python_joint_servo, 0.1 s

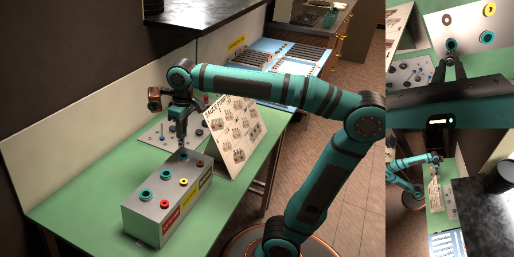R joints -12 -17 108 0 89 9, 471 85 1033, 1 0 -100, -5 100 0, 21. Base. Camera -27 892 1666, 41 -73 -54, -86 -51 3
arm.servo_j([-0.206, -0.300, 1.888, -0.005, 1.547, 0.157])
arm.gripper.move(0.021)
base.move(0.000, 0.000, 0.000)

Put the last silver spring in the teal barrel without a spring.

arm.servo_j([-0.228, -0.319, 1.926, 0.002, 1.533, 0.210])
arm.gripper.move(0.000)
